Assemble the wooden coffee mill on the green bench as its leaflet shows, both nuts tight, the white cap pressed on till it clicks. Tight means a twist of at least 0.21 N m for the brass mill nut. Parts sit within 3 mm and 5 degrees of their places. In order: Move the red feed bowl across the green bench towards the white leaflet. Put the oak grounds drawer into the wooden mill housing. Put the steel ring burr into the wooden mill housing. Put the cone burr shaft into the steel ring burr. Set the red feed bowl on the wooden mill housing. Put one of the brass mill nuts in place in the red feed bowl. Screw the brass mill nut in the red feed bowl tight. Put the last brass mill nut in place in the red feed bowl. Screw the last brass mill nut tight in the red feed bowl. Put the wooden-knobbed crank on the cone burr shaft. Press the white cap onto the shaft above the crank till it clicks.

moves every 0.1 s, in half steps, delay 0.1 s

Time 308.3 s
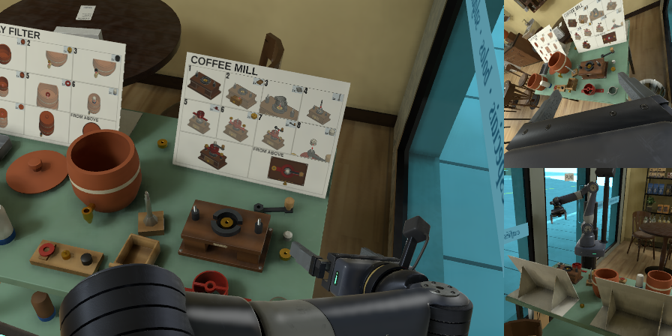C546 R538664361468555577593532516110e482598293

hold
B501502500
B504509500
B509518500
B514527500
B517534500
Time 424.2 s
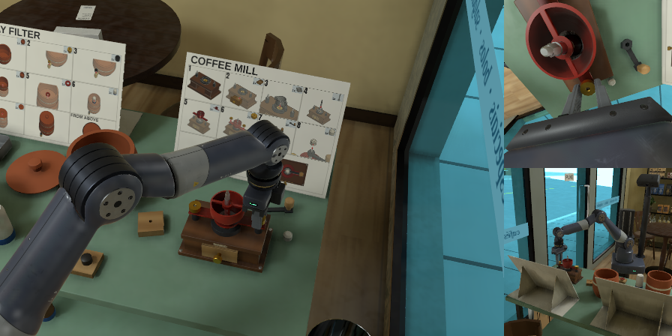C546 R515728426499600500544501590026e452644375

R499502498498610501500
R499502498498610501500
R499502498498610501500
R499502498498610501500
R499502498498608501500
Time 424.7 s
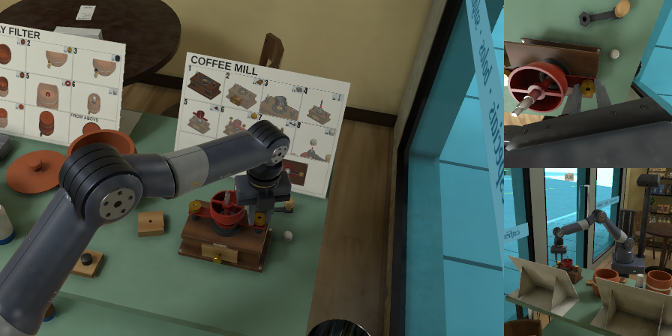C546 R515728426499600500598501519026e453644375

R499502498500594500500
R499502498500570500514
R499502498498540501507
hold
R497500499500502500500
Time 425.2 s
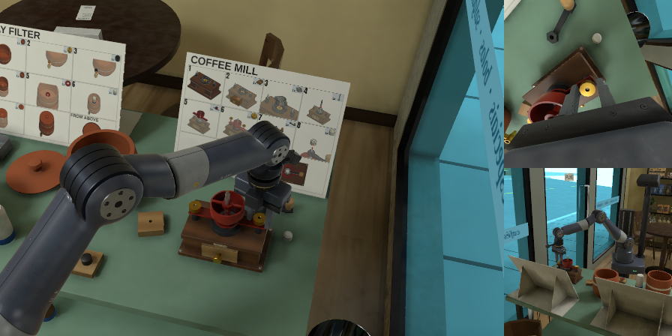C546 R516729426499600499585500447033e453644376

R497500499500496500500
R500498500500472500500
R500498500502444499500
R497498499502418499500
R497498499500400500500
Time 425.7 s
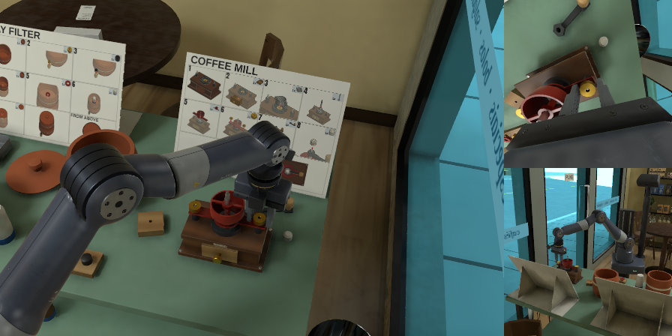C546 R515729426499600500596501474033e453644376

R499498498500392500500
R499500498500390500500
R497500499500392500500
R497498499500392500500
R499498498503390501500
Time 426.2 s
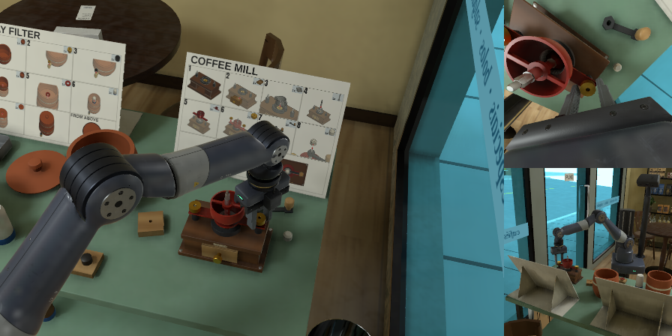C546 R515729426499600499573501569033e453644376

R499498498503392501500
R498500501500392500500
R498498501500390500500
R499498498500392500500
R499498498502390499500
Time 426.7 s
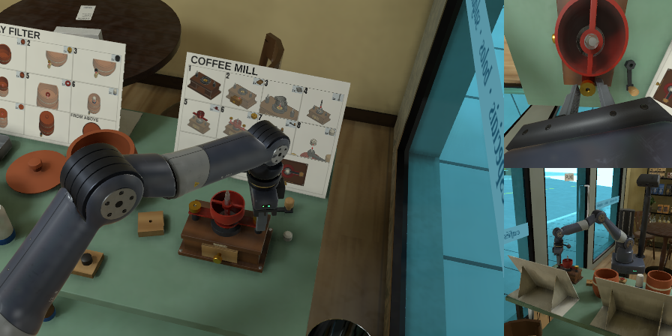C546 R515729426499600499478501598033e453644376

R497498499502390499500
R497498499500392500500
R499500498500392500500
R500500500500390500500
R499498498500392500500
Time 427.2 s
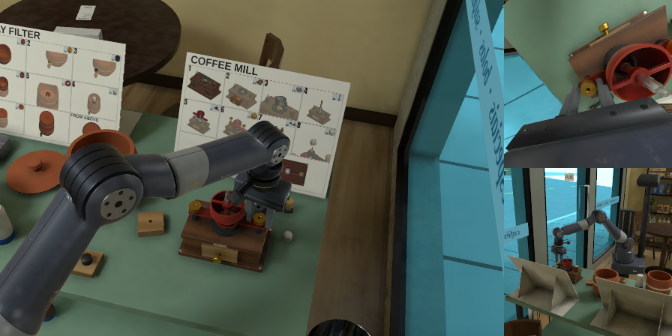C546 R515729426499600499405499531033e453644376

R497498499502390499500
R497498499502390499500
R499498498500390500500
R500498500500390500500
R498500501502390499500
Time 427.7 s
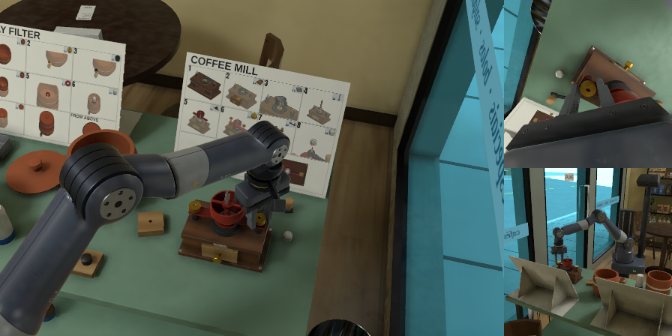C546 R515729426499600499426499433033e453644376

R497500499502392499500
R499498498500394500500
R499498498500408500500
R497498499500430500500
R497498499502460499500
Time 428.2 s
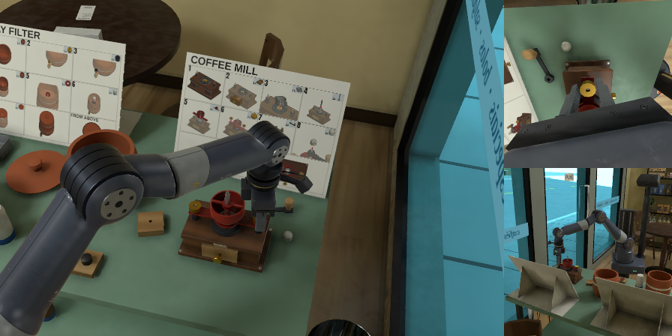C546 R515729426499600499510499400033e453644376

hold
hold
R500498500500500500482
hold
hold
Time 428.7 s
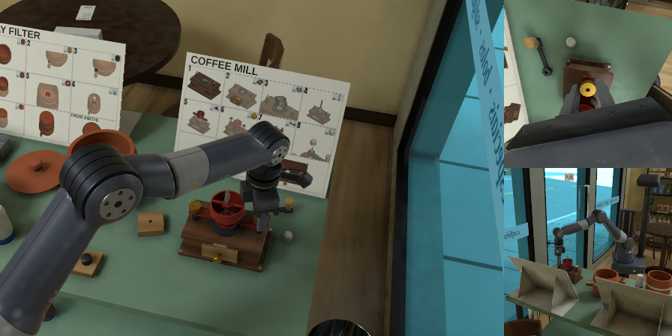C546 R515729426499600500521500402029e453644375

hold
hold
hold
R499498498500528500500
R499498498500560500500
R499498498500584500500
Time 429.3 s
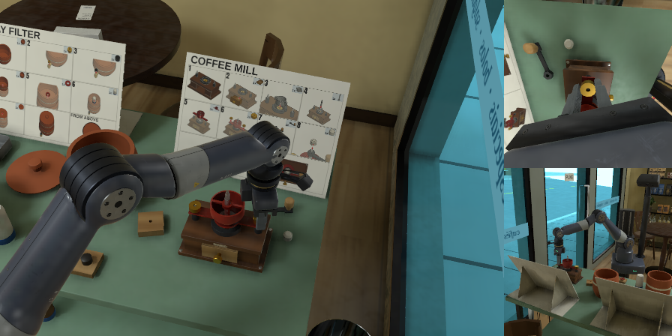C546 R515729426499600500506500400027e453644375

R499500498498600501500
R499500498498606501500
R499500498498608501500
R499498498498610501500
R499498498497610499500
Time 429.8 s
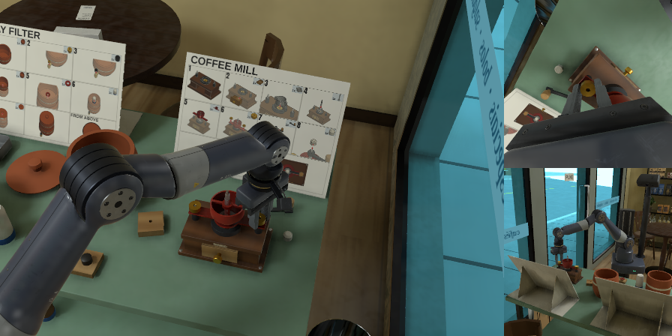C546 R515729426499600500422499437027e453644375

R499498498497612499500
R500498500500608500500
R500498500500608500500
R500498500500610500500
R500498500500610500500
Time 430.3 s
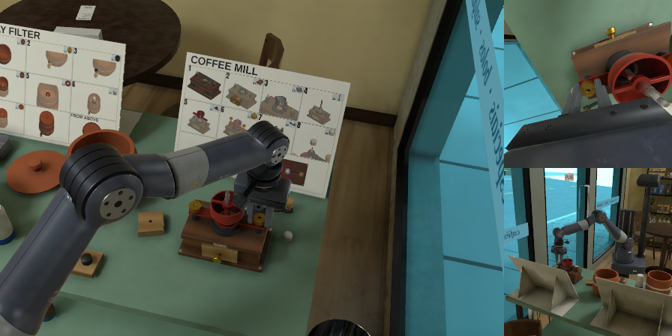C546 R515729426499600499407500536027e453644376

R500498500500610500500
R500498500500610500500
R500498500500610500500
R500498500499608498500
R501498497499610498500
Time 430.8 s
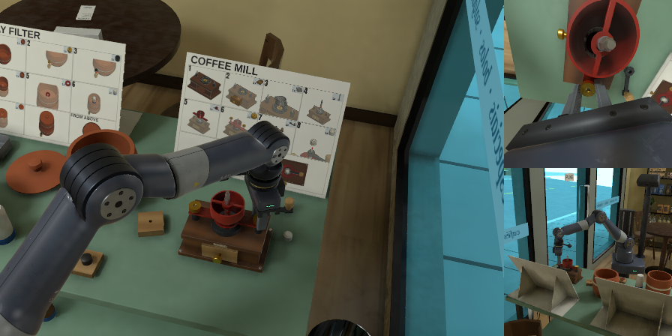C546 R515729426499600499484501599027e453644376

R501498497500608500500
R499498498500608500500
R499498498500610500500
R499498498498608501500
R499498498498608501500
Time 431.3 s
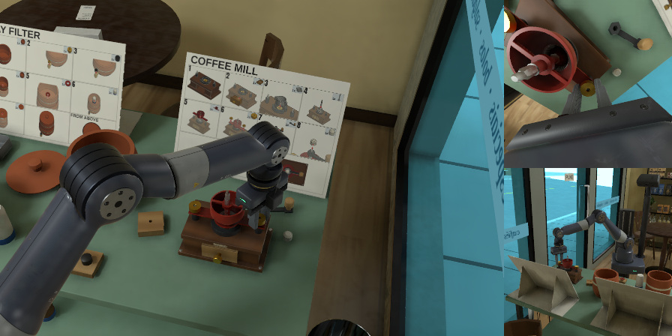C546 R515729426499600500576501564027e453644375

R499498498497610499500
R499498498497608499500
R499498498500606500500
R499498498500590500500
R499498498500570500514
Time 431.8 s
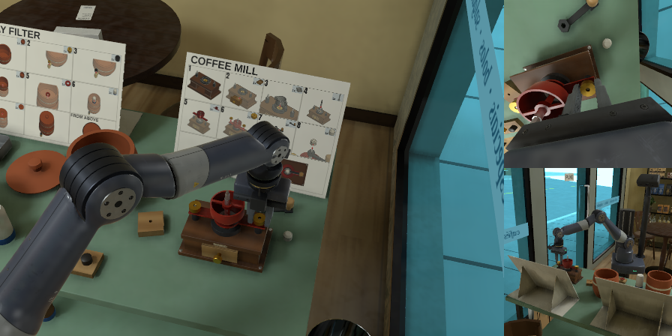C546 R515729426499600499597501477027e453644376

R499498498500540500507
hold
hold
R498500501500496500500
R498500501500472500500
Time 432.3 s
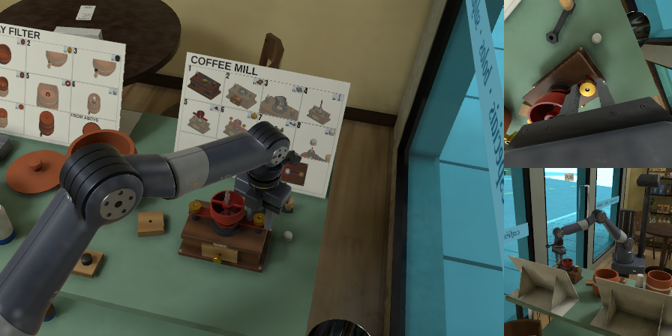C546 R515729426499600500585500447034e453644375

R497498499500444500500
R499498498500418500500
R499498498500400500500
R499500498502392499500
R497498499502390499500
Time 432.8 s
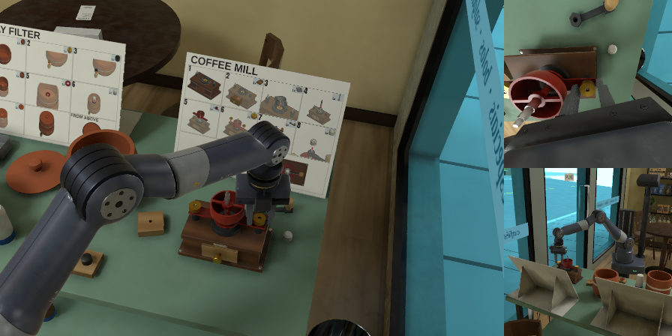C546 R515729426499600499599501513034e453644376

R497498499500392500500
R498498501500390500500
R500498500500390500500
R499498498500390500500
R497500499500390500500
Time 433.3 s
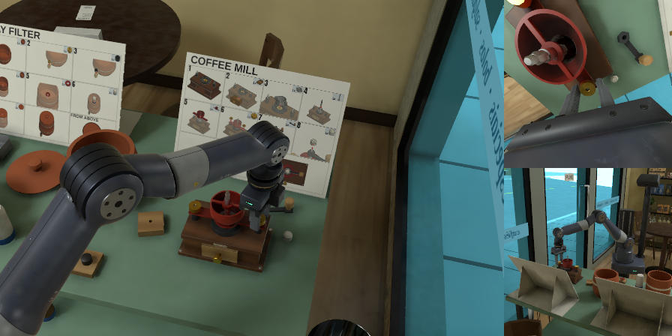C546 R515729426499600499539501592034e453644376

R497500499501392502500
R499498498501390502500
R499498498502390499500
R497498499502390499500
R497498499500390500500
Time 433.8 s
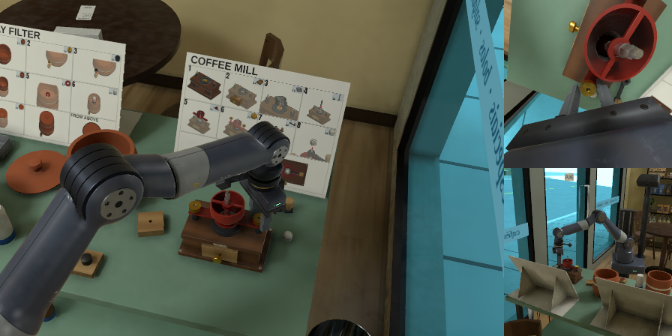C546 R515729426499600499441500581034e453644376

R500498500500390500500
R500498500500390500500
R499500498500392500500
R497500499502392499500
R497498499502392499500
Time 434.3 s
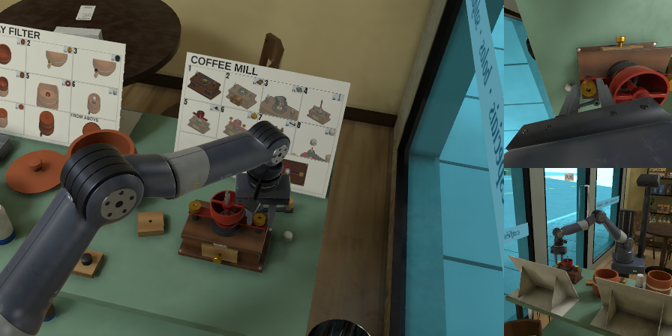C546 R515729426499600499400499500034e453644376

R499498498500390500500
R500498500500390500500
R498498501502390499500
R497498499502392499500
R499498498500394500500
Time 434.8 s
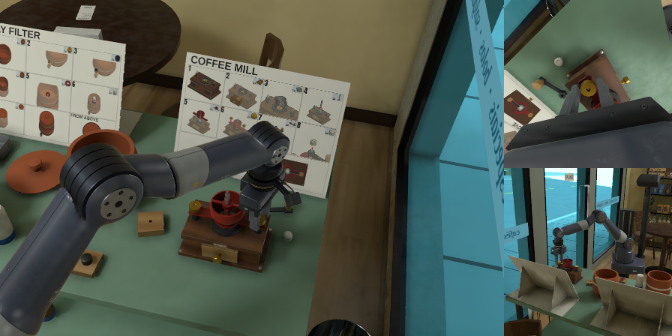C546 R515729426499600500458499409034e453644376

R499498498500408500500
R497500499500428500500
R499498498502462499500
hold
R499498498
